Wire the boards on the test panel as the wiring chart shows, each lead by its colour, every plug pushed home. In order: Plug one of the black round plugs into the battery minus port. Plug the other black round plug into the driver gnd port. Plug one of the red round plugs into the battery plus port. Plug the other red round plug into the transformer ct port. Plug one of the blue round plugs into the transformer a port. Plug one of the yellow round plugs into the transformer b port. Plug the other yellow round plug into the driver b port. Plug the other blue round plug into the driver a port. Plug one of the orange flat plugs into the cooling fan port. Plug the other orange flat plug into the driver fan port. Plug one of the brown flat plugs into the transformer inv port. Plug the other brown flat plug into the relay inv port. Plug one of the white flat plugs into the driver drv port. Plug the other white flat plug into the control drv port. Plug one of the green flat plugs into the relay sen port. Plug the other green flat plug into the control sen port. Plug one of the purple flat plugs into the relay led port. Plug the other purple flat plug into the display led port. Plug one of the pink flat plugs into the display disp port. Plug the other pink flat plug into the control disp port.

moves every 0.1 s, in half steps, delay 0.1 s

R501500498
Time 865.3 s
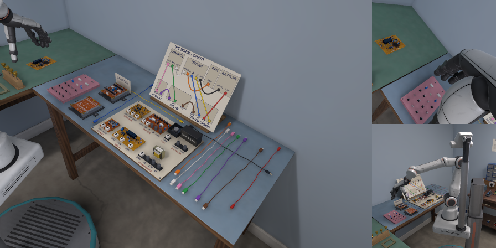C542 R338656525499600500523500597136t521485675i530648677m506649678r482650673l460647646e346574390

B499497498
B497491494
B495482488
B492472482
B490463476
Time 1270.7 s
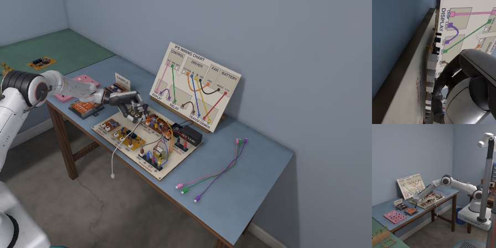C542 R472719495572549451562486577000t518554653i526581658m509564589r485561580l469560572e393628415

Rt500499500i501500500
Rt500498500i500501500
Rt500497500i500502500
R502500490t500497500i500502500
R502492493493500501500t500497500i500502499
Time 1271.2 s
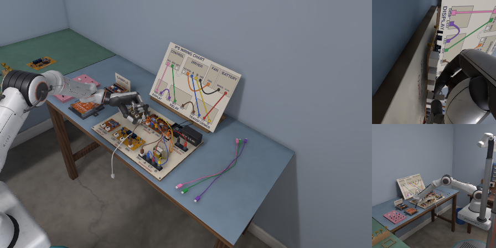C542 R473719494572549450563487577002t518551652i526585658m509564589r485561580l469560572e394627415

R503484495488500502500t500499500i500502499
R505480496487500503500
R506478498487500503500
R504480499490500500500t502500501i500501500m500499503r501499502l500499502
R503482497494500499500t504499501i499500500m500498509r501499505l500497504
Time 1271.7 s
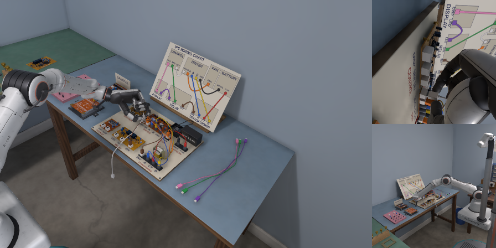C542 R474715493571545445563496578004t518550652i526587657m509564589r485561580l469560572e394627415

R503482497t505498502m500497511r501499505l500497508
R503482497m500498510r500498509l500499505
R503490497t502499501i500499500m500500507l501500502
Rm500500503r499501505l501500502
Rt501500500m500501503r500500503
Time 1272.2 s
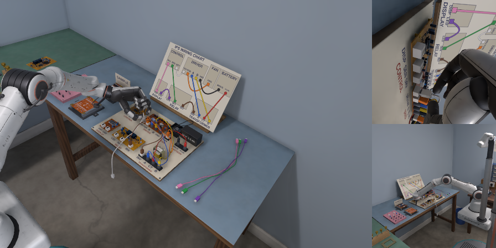C542 R474712493571544445563497578005t523548655i525587657m509561603r486558590l469557579e394626414

Rl501500502
Rt501503500i501496499r500498502l501499504
R499498498498498501500t501505500i501494499
R497496500
R499496498501498502500t500503500i500495500
Rt499503500i500496500
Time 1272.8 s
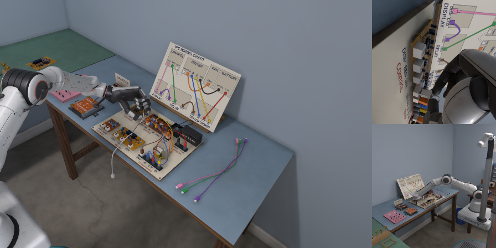C542 R474712493571543445562498578000t525552655i526582656m509562605r486557594l470556584e394626414

Rt500503500i501495500
Rt500503500i501495500
Rt500504500i500501500
Rt500505500i499501500
hold
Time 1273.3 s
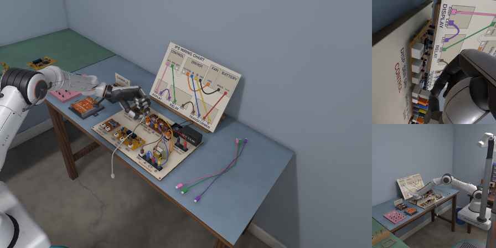C542 R474712493571544446562498579000t524555655i526578657m509562605r486557594l470556584e394625414

Rt501505500
Rt501505499
Rt501506499i500499499
R500502497t502507496i502491496m499500499r500501499l500500499
R501506494503500497500t504517490i504482490m500500496r500501496l501501496
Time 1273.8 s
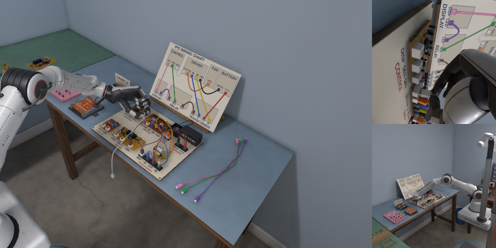C542 R474712493571544446562498579000t523560656i526580658m509562605r486557594l470556584e394625414

R501512492506500495500t506525483i506474483m500500495r500500496
R499518493506500495500t505526483i505474483m500500495r500500496l501501496
R499522493506500495500t505525484m500500496r500500496l501501497
R499526493505500493500i505478486m500500496r500500496l501501497
R498528491503500495500m500500496r500501496l500501497
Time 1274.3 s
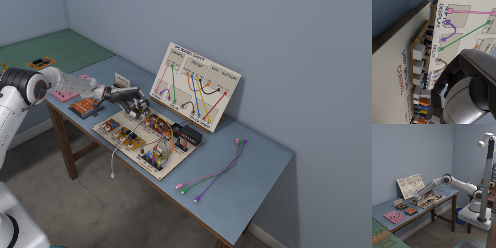C542 R474712493573545448561491578000t523563653i527576654m509562599r486557588l470557579e394625414

R498528491m500500496r500501496l500500497
Rm500500496r500501496l500501497
Rm500500496r499501496l500501497
Rm500501496l500501497
Rr499502498l500501498
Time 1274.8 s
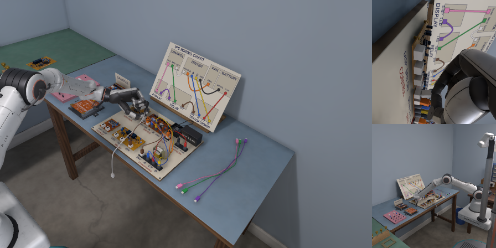C542 R474713493574545450561487578000t522563653i527576654m509562592r486558582l469559574e394625414

Rm500501498
R500528490m500501499r500502499
R496534485496500498500r500502499
R492538481497500497500
Rt507522486
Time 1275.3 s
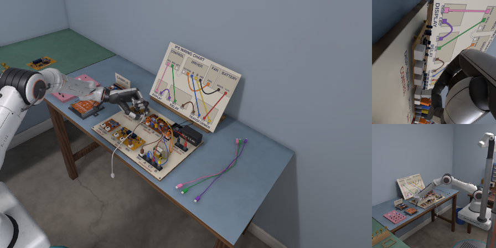C542 R474713493574545450561485578000t522563653i527577654m509564589r486561579l469560572e394625414

R497536487
hold
hold
R497522490t507521486i505478487
R497510490t505510493i503487493m500498504r500498503l501498503
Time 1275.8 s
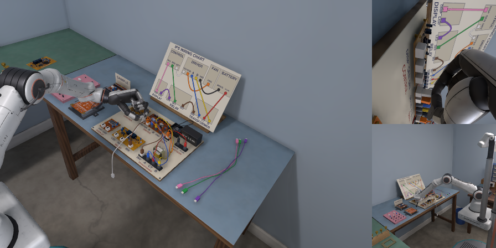C542 R473713492574545451561484578000t522563653i526577655m509564589r486561579l469560572e393624414

R497508490t503493499i500501499m500499506r500498505l501498505
Rt502483503i498510502m499500512r500497512l501497510
Ri497511502m499501510r500498510l501498509
R497506497497500500500t500490502i497510503m500500505
R494494505500500500500i498506502m500500503r500500503
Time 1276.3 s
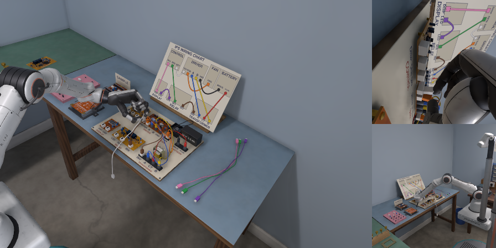C542 R473714491574544450561486578005t524548655i525586656m509563601r486557592l470556583e393624413

R487482513m500500503r500500502l500500501
R481468515502498499500i499500500
R479458515504498499500i500497499m500499502
R476446515
R477444513
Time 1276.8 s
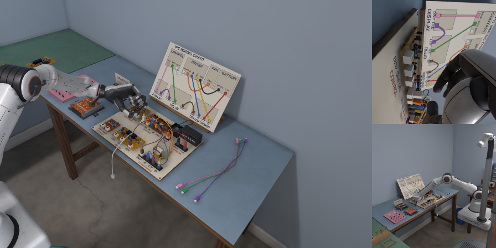C542 R469707495575545451560484578008t524546655i525589657m509562605r486557594l469556584e391622413

R486460509m500500501
hold
hold
Ri500499500
hold
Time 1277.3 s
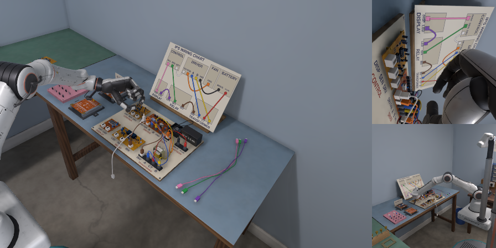C542 R466701497575545451560485578007t524547655i525588657m509562605r486557594l469556584e389619412

R505508496497500503500t500501499i500498499
R512528496491502508500t501505498i501494497m500500497r500500497l501500498
R517540496486502509500t500501499i500497499m499500500r500500499l501500500
R519540495485500507500t501505498i501495498m500500497r500500497l501500498
R518530493489500506500t500498501i500502501m500500502r500500502l500500501
R520522489
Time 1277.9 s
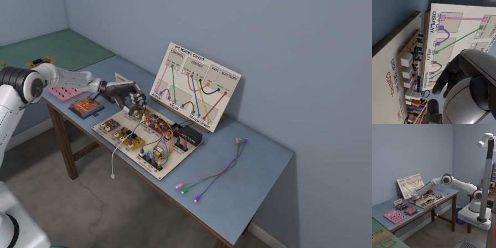C542 R470709496572543446562496579001t525551653i526583655m509561603r486557592l470556583e392626415

R520516486
R519510485
R514504486
hold
hold
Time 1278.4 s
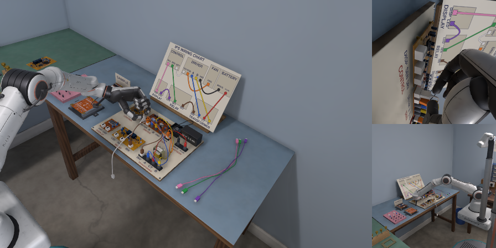C542 R474713493571544445562498578005t525548654i526586656m509561605r486557594l470556584e394626414

hold
hold
Rt500505500i500496500
hold
Rt500505500i500495500
Rt500503500i501495500
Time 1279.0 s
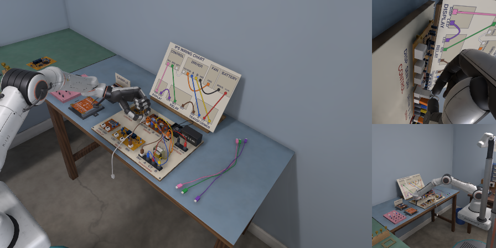C542 R474712493571544445562497579000t525552654i526583656m509561605r486557594l470556584e394626414

Rt500502500
Rt500503500i501495500
Rt500503500i500495500
Rt500504500i499500500
Rt500504500
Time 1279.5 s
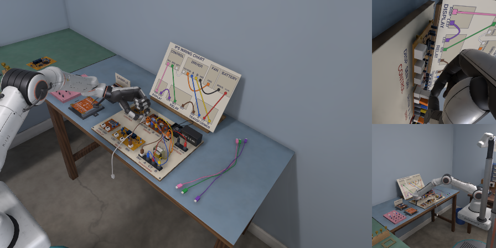C542 R474712493571544445562497579000t525555655i526577657m509561605r486557594l470556584e394626414

Rt500505500
Rt500505500
Rt500505499
Rt500501499i500498499
Rt502508495i502490495m500500498r500500498l500500498
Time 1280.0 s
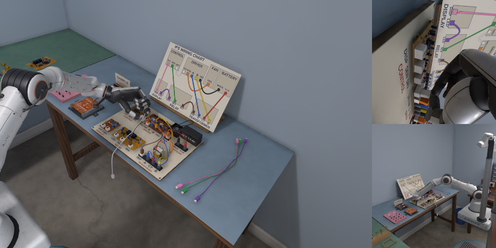C542 R474712493571544445562497579000t524559656i526580657m509561605r486557594l470556584e394626414

Rt503513492i503486492m500499495r500500496l501500496
Rt502513493r500500496l501501496
Rt502513493i502488494m500500495r500500496l501501496
Rt502515491i502486492m500500495r500500496l501501497
Rt503518490i503484491r500500496l501501497
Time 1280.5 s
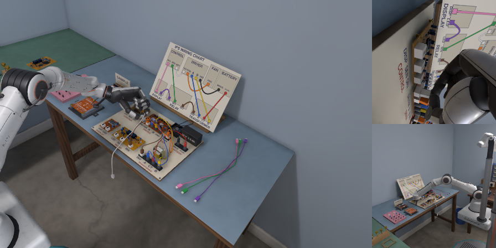C542 R474712493571544445562497579000t525561654i526576655m509561599r486557589l470557579e394626414

Rt503520488i504482489m500500496r500501496l500501497
Rt504523486i505480487m500500496r500501496l500501497
Rt504525484i505478485m500500496r499501496l500501497
Rm500501496r499501496l500501497
hold
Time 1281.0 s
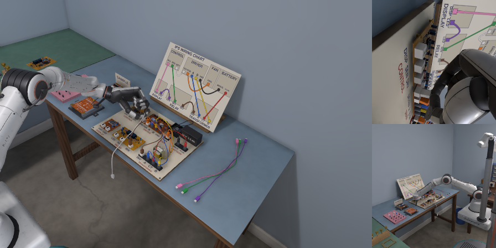C542 R474712493571544445562497579000t524561654i526576655m509561592r486558582l469559574e394626414

Rm500502498r500502498
R499500498m500502498
R500506497r500502499
R499510496
R499514496
R499516496
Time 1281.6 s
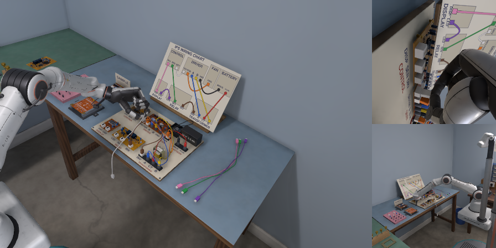C542 R474713493571544446562497579000t524561654i527576655m509564589r486560580l469559573e394626414

hold
hold
hold
R498518494
R498522494
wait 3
R499514493t504521487i504480488m500500501r499500500
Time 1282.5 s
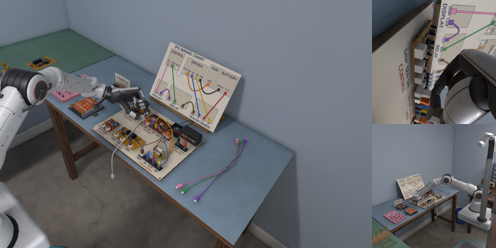C542 R474713493571545446562496579000t524562653i527576655m509564589r486560580l469559573e394626414

R499506493t503507494i502492494m500500503r500499502l500500504
R498506494t501491500i499506500m500498509r500497509l502496507
R498506494t500485502i498511502m499498514r500497512l501498506
Rt501483503i498512503l500499503
R497502497t500490501i498509502m500500507r500500506l500499502
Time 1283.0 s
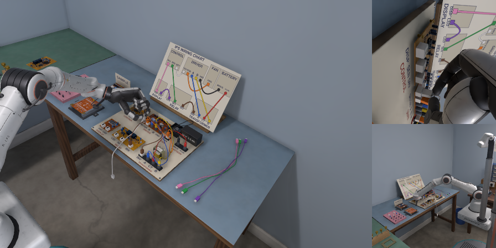C542 R474713493571545446562497579001t524551654i525584656m509561601r486557590l470556579e394625414

R493488504t500498500i499504501m500500503l500500502
R486476511i500499500l501500502
R481468515503500500500l501500503
R480462514
R480448514503500500500l500500502
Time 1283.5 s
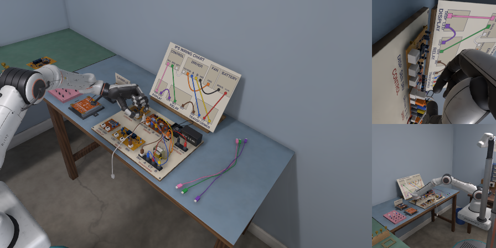C542 R471709496571545446562497579008t524546655i525588657m509561605r486557594l470556583e393625414

R480446514l500500501
R486462509
hold
hold
hold
R474488472502496499500t500499500
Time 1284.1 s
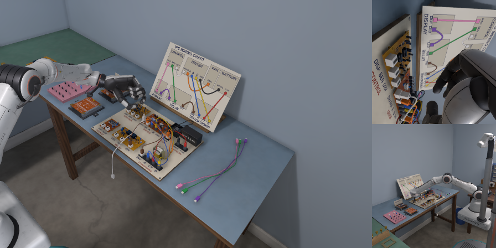C542 R467700498571545446562496579007t524546655i525588657m509561605r486557594l470556584e390622413

R447478445502494499500
R432474429502492499500
R432484423502492499500
R430494418500492497500
R430502415499494498500
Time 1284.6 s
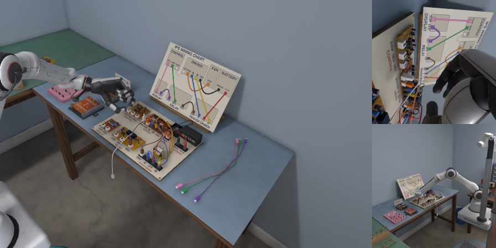C542 R454697485575545452556494582008t524545655i525588657m509561605r486557594l470556584e384605403

R431512412499494498500
R434516412500494500500
R435518411500492500500
R434518409500492500500
R435520411499494498500
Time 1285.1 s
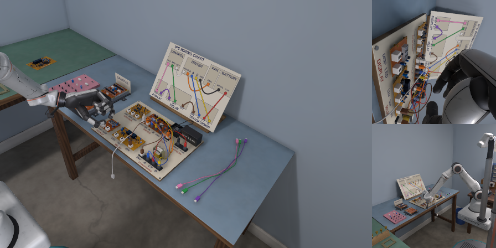C542 R436700463580544460548492587008t524545655i525588657m509561605r486557594l470556584e375592390

R436526415499494498500
R441544422500494500500
R454566434500494500500
R473588457499494498500
R488602479499494498500
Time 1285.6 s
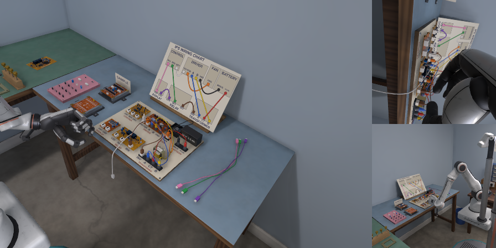C542 R420710443584543467541490591008t524545655i525588657m509561605r486557594l470556584e366589386

R501606492500492500500
R512606496501492502500
R522594498501492502500
R523582497501492502500
R514546499501494502500
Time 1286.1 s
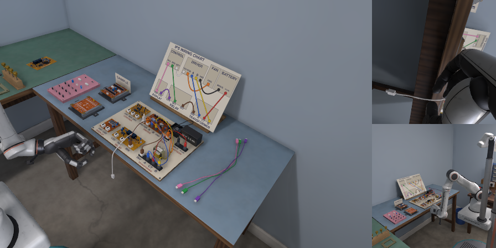C542 R422740441587541474533489594008t524545655i525588657m509561605r486557594l470556584e362613407

hold
R499498498
hold
R500498497498500501500
R501502494485496504500
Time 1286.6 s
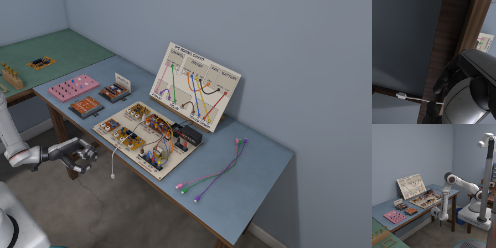C542 R423744441587542475532489594008t524545655i525588657m509561605r486557594l470556584e362614408

R502506490472492510500
R503506487467492514500
R501506486467492514500
R501506486467490517500
R503508485468488518500
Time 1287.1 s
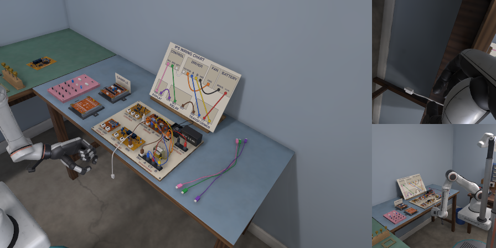C542 R423746438586542471526514596008t524545655i525588657m509561605r486557594l470556584e366608405

R503508485471488518500
R501508486471486518500
R503508485472486520500
R506508485474486521500
R506508485475484523500
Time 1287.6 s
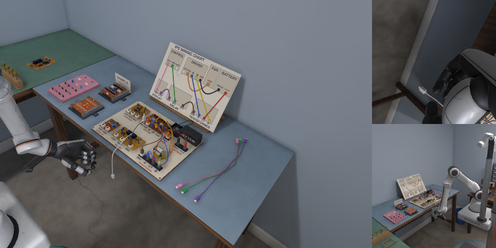C542 R423749434582548469507547588008t524545655i525588657m509561605r486557594l470556584e375599398

R506510485476482525500
R506510485479482525500
R507510484480482526500
R507510484484482528500
R509510485487480529500
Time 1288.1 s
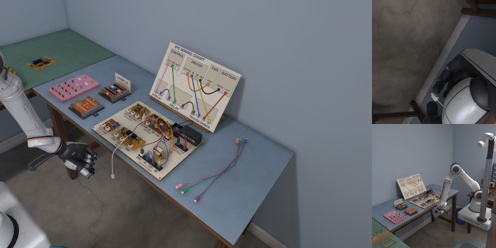C542 R424753430576559471479563575008t524545655i525588657m509561605r486557594l470556584e385593392

R510512484490478529500
R513512484491478530500
R515512483496480529500
R517514486500478531500
R516516485504478530500
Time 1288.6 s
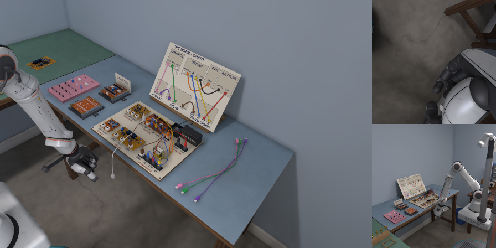C542 R426756428565574480451560564008t524545655i525588657m509561605r486557594l470556584e394591388

R518514488508478529500
R520514489513480528500
R522514492519480526500
R521514494522480524500
R522512495525482521500
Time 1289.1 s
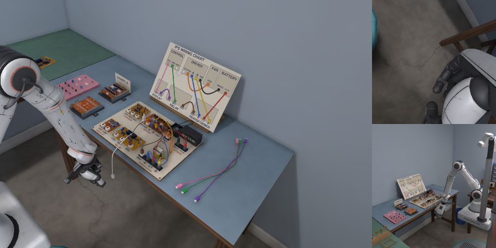C542 R430761427544590503424535554008t524545655i525588657m509561605r486557594l470556584e413594382

R520510496528484518500
R520508499531484516500
R520508499533484512500
R518508500533486509500
R518508503535488505500
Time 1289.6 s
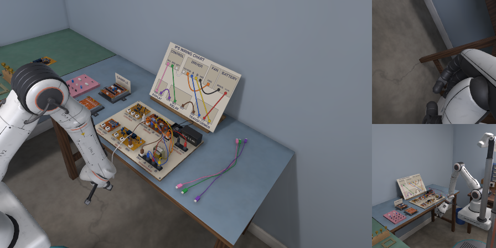C542 R435764428529591531413511548008t524545655i525588657m509561605r486557594l470556584e427600378

R517506505535490502500
R515506503537492501500
R515504503536492499500
R514504504537492495500
R514504507538494492500
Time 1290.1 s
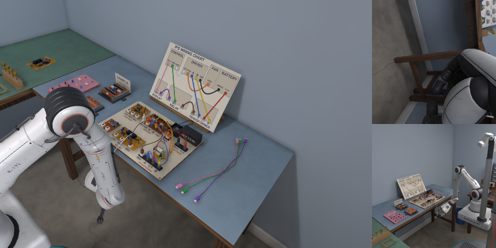C542 R439764431522576561409495540008t524545655i525588657m509561605r486557594l470556584e443612373

R512504506536494491500
R512504506535494489500
R516504510531496490500
R519504513524498491500
R513502510515500493500
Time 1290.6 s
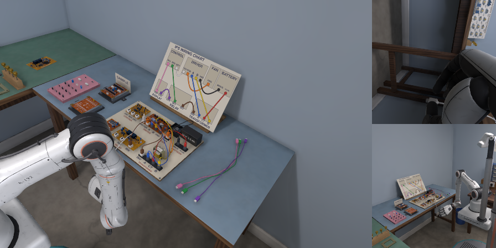C542 R444764435524548584406491532008t524545655i525588657m509561605r486557594l470556584e455630369

R503500503506500498500
hold
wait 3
R498498501
hold
hold
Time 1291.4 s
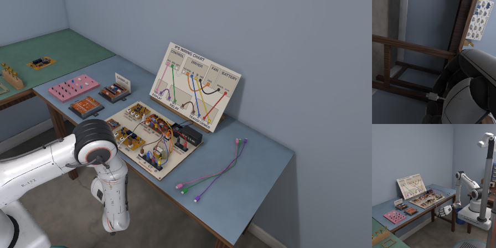C542 R445764436525544586405491531008t524545655i525588657m509561605r486557594l470556584e455631369

hold
R489498509500502500500
R481498521497506500500
R483498527497506500500
R492496525499504498500
R501498520
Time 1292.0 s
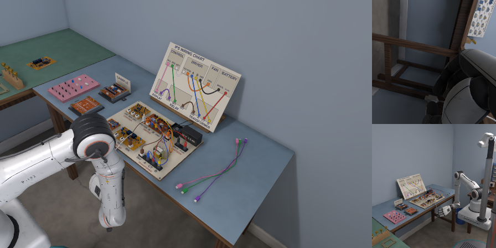C542 R443764441528545585407492535008t524545655i525588657m509561605r486557594l470556584e452630374

R504498517
R504498512
hold
hold
hold
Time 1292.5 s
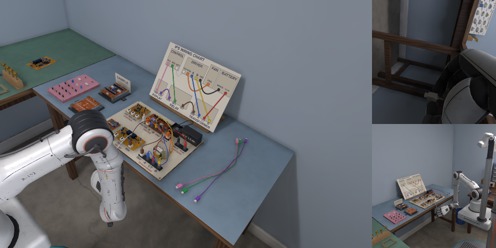C542 R443764445528545585407492535008t524545655i525588657m509561605r486557594l470556584e451630376

hold
Rt500503500i500497500
Rt500505500i501494500
Rt500505500
Rt500504500i501494500
Ri500494500
Rt500500498i500497498r500500499
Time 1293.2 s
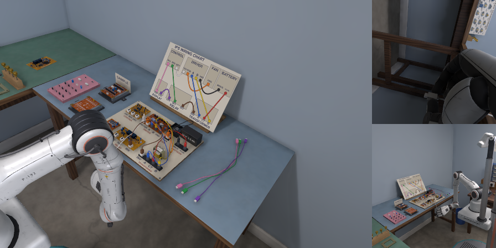C542 R443764444528545585407492535000t524550655i526582658m509561605r486557594l470556584e451630376

Rt501505496i501494495m500500497r500500496l501500498
Rt501511494i502490493m500499495l501501496
Rt502512494i502489494r500500496
Rt502512495i502489495m500500495r500500496l501501496
Rm500500495r500500496l501501497
